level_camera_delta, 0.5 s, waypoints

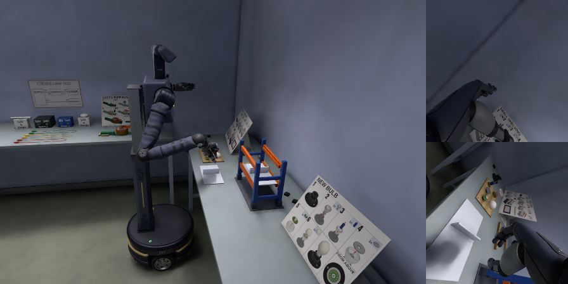R 30 716 1454, 54 84 1, 5 -4 100, 32, tips 15 23 124, 24 70 126, 6 71 125, -10 40 66, -22 39 59. L -186 413 2220, 88 5 -46, -47 10 -88, 96, tips 15 12 123, 21 -106 124, 4 -106 125, -13 -107 122, -28 -104 102. Base. Camera 855, 1 38 92, 100 -3 0

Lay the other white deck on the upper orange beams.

R466560542496475494500t500501500i500500500m500500500r500500500l500500500 L500500500 B500500500
